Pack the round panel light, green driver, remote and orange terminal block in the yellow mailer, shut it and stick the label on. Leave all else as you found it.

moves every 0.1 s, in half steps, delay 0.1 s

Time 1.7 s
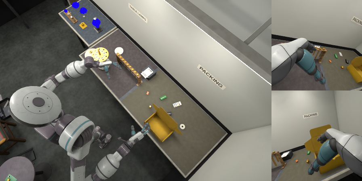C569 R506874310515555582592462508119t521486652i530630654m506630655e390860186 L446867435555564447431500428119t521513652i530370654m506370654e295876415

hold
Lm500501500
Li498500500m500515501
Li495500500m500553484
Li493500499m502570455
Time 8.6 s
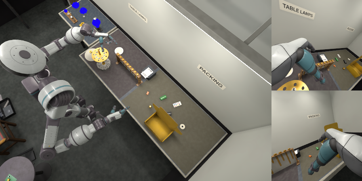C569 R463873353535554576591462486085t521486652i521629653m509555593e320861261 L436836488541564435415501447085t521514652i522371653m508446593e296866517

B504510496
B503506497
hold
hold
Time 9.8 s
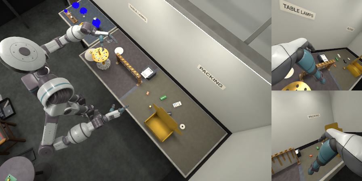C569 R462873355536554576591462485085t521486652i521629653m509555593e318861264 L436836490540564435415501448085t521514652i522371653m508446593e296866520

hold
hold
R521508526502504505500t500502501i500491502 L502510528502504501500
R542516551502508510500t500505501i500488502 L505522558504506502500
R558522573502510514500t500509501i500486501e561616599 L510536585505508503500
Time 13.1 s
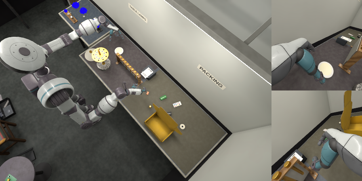C569 R508891410535562570589500455034t523521639i523596641m509554593e377904324 L441898556513579439402500480085t521514652i522371653m508446593e316859523

L507544472
L508560461
L509562460
L509564460
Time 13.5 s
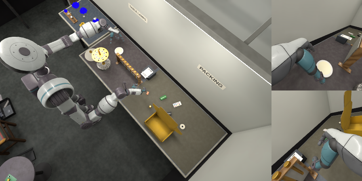C569 R508891410535562570589500455034t523521639i523596641m509554593e376904324 L442906551512579439402500480085t521514652i522371653m508446593e316863520

L509566460
L509560464
L507550468
L505536476
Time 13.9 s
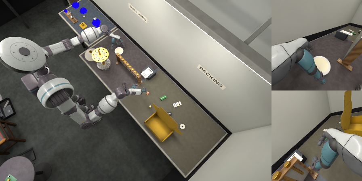C569 R508891410535562570589500455034t523521639i523596641m509554593e377904324 L444920543512579439402500480085t521514652i522371653m508446593e316869514

L502528483
L502520487
L503518488
L504512493
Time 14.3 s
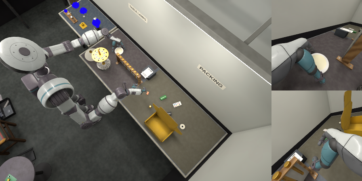C569 R508891410535562570589500455034t523521639i523596641m509554593e377904324 L445926539513578439402500480085t521514652i522371653m508446593e316872511

hold
hold
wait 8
L500502500
L500508500
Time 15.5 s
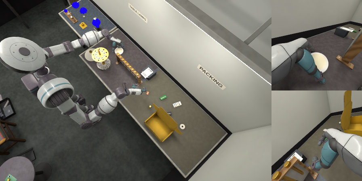C569 R508891410535562570589500455034t523521639i523596641m509554593e377904324 L445928538513579439402500480085t521514652i522371653m508446593e317872510

L500512500
L500500500
L499498497
Lt498499500
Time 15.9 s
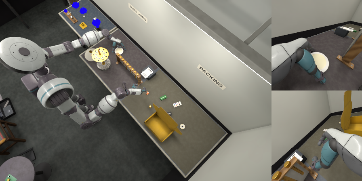C569 R508891410535562570589500455034t523521639i523596641m509554593e376904324 L445928538512579439402499480086t523514652i522371653m508446593e318872510

L500498500
hold
hold
hold
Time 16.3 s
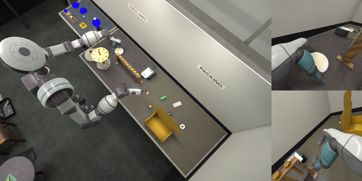C569 R508891410535562570589500455034t523521639i523596641m509554593e377904324 L445928538512579439402500480086t522514652i522371653m508446593e317872510

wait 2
Lt499493502i499509502
Lt499490502i499512502
Lt500487502
Lt499486501i500507501
Lt499492500i500505500
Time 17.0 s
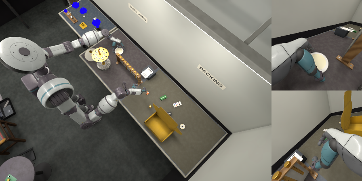C569 R508891410535562570589500455034t523521639i523596641m509554593e377904324 L445927538512579439402500480074t522508653i521381654m508446593e317872511

hold
Lt498497501i500504501m500500499
Lt498492502i500508502m501500496
Lt499487502i501512502
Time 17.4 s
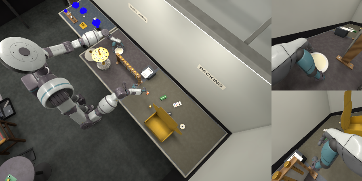C569 R508891410535562570589500455034t523521639i523596641m509554593e376904324 L445927538512579439402500480069t523504653i521384654m508446593e317872511

Lm500500496
Lm500500496
Lm500500496
Lm500500496
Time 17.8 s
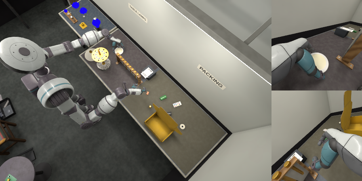C569 R508891410535562570589500455034t523521639i523596641m509554593e376904324 L445927538512579439402500480068t524503654i522385655m509445588e317872511

Lm500500496
hold
Li500510501m500500496
hold
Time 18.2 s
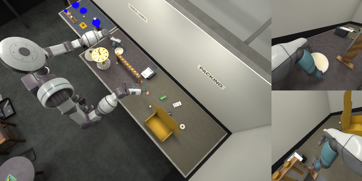C569 R508891410535562570589500455034t523521639i523596641m509554593e376904324 L445927538512579439402500480068t524503654i522385655m509445583e317872511

hold
Lm500499498
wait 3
L500502500
L499486502
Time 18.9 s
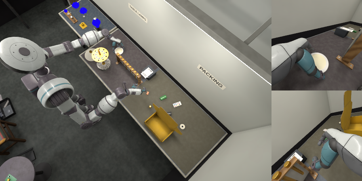C569 R508891410535562570589500455034t523521639i523596641m509554593e377904324 L445927538512579439402500480068t524503654i521385655m509444579e317872511

L499466506
L497446514
L494436522
L491432531
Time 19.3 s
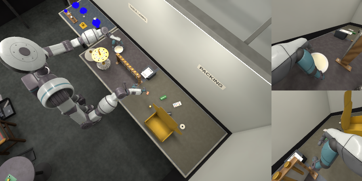C569 R509891410535562570589500455034t523521639i523596641m509554593e377904324 L445919540513579440402500480068t522503654i521385655m509444579e316871512

L491428540
L492434539
L493448532
L497472516
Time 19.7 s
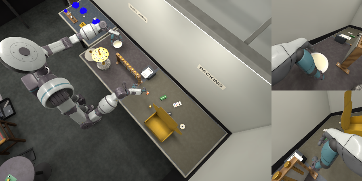C569 R509891410535562570589500455034t523521639i523596641m509554593e377904324 L443904548513579440402501480068t522503654i521385655m509444579e315864519

hold
hold
hold
R524484487499506502500
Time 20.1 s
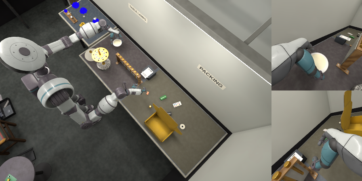C569 R508891410535562570589500455034t523521639i523596641m509554593e377904324 L443903549513579439402500480068t522503654i521385655m509444579e315864519

R549470473496514503500
R571458464496520505500
R580458459496522505500e572490535 Lt501488502
R587458454496524505500e579486534
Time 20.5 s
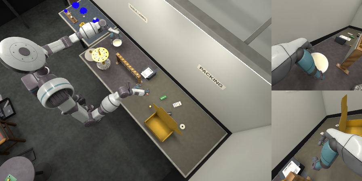C569 R520884404541564565584501446034t523521639i523596641m509554593e384904329 L443903549513579439402500480068t522503654i521385655m509444579e315864519

R588466452495526506500e577484538
R589476450493528505500e574482540
R591486451493528505500e569478541
R591504451493528505500e564478538
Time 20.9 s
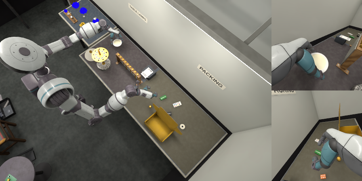C569 R539878393550568554573502431034t523521639i523596641m509554593e401900336 L443903549513579440402500480068t522503654i521385655m509444579e315864519

R593516452493530505500e562476537
R590530453493530505500e557476534
R586538455494528504500e553476533
R581550457494526504500e547476532
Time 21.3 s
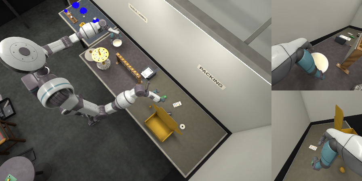C569 R561883381557572539555502417034t523521639i523596641m509554593e417894345 L443903549513579440402501480068t522503654i521385655m509444579e315864519

R577560460494526504500e545474531
R577564462494526504500e548470530
R574566463494524504500 Lt502488501i500510501
R562562468494520504500
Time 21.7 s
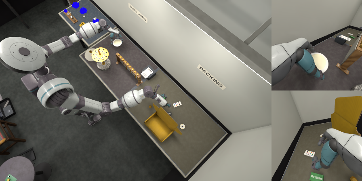C569 R576894373560575528541500409034t523521639i523596641m509554593e424889350 L443903549513579440402501480068t522503654i521385655m509444579e315863519

R548546475496516503500
R525526485497510501500
hold
hold
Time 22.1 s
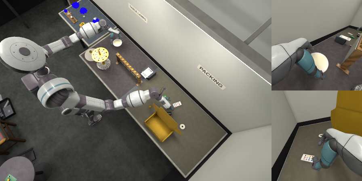C569 R585902368561577520532499405034t523521639i523596641m509554593e432884354 L443903549513579439402500480068t524502654i521385655m509444579e315864519

R499500502
R504506502
R515524505
R530542508 L500500500
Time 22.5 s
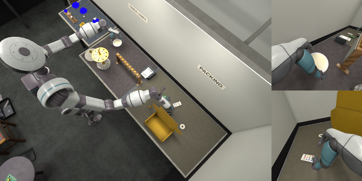C569 R586904368561577520532499405034t523521639i523596641m509554593e433883355 L443903549513579439402500480068t524502654i521385655m509444579e315864519

R539556510 Lt499489501
R544562510
R546564511
R546562511
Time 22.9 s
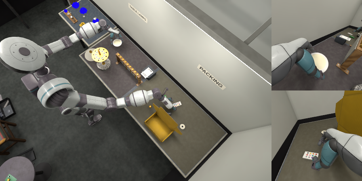C569 R594915370561577520532499405034t523521639i523596641m509554593e438879358 L443903549513579440402500480068t523502654i521385655m509444579e315864519

R541556511
R533550510
R525538508
R518526504
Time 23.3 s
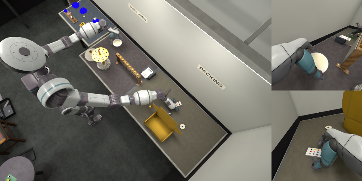C569 R602927373561577520532499405034t523521639i523596641m509554593e448869363 L443903549513579440402500480068t523502654i521385655m509444579e315864519

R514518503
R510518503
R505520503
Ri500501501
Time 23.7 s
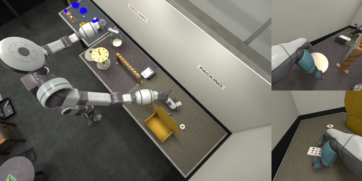C569 R605928373561576520532499405033t524521638i523595640m509554593e453861365 L442903549513579439402501480068t523502654i521385655m509444579e315863519

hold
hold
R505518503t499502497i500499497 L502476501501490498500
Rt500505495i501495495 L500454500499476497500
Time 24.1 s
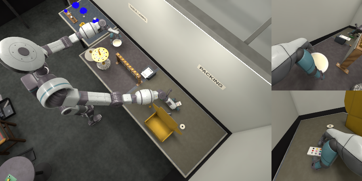C569 R605929373561576520532499405033t525521638i524595640m509554593e454861365 L442903549513578439402501479068t523502654i521385655m509444579e315864519

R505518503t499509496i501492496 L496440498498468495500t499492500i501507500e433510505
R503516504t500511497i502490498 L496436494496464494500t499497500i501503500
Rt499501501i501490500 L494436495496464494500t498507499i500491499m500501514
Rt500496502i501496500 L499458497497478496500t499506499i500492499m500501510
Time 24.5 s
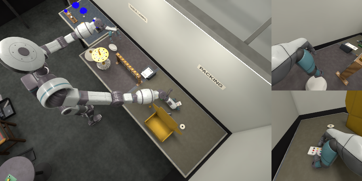C569 R606929373561577519532498405022t524528634i525586635m509555591e456858366 L441890549530577444410503457051t522491654i522395656m509444579e303866520

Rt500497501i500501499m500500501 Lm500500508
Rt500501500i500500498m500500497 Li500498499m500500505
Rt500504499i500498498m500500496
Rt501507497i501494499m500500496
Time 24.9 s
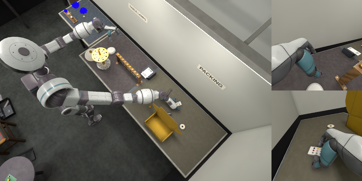C569 R606929373561577519532498405023t524526635i526584634m509555589e456858366 L441886548534576445413504451060t521497654i522387655m509446591e298866519

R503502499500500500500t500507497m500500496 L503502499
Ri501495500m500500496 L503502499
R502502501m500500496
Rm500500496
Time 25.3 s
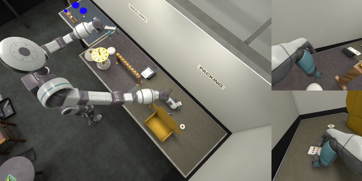C569 R606929373560577519532498405020t525528634i526583635m509555584e456858366 L442887548534576445413504451060t521497653i522387655m509446593e298867519

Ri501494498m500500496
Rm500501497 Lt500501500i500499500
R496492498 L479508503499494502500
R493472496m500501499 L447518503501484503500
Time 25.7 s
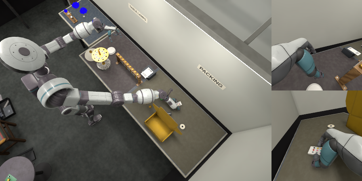C569 R606929373561577519532498405020t525529634i526584635m509555579e456858366 L441886548534576445413504451061t521497653i522387655m509446593e298866519

R487452496t499502499i500494498 L417524506501476503500
R478436494t499500499i500496498 L399526506501472503500
R467430490m500499502 L395530506498470504500
R461430485i501495498m500499503 L395534506498468504500
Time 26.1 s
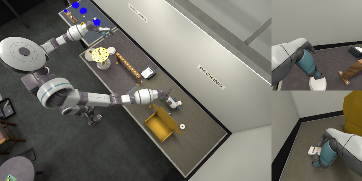C569 R603918373561577519532498405020t524529634i526583636m509556579e450866364 L424891550542578453423502436062t521498653i522386655m509446593e280869517

R462438486t500502499i501494498m500499502 L408530506501472503500
R469450490t500503499 L425524503501478503500
R480470495i501494497m500501498 L454516502498486504500
Rt500504499i501493497 L483510503
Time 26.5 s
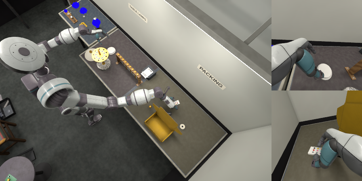C569 R595905370561577520532498405020t525529634i526583635m509555581e440876359 L405897552549578462438501422062t521498653i522386655m509446593e256870510

Rt500502499i501494497
R503504499t499500499i500496499
Rm500499502
Rm500499503
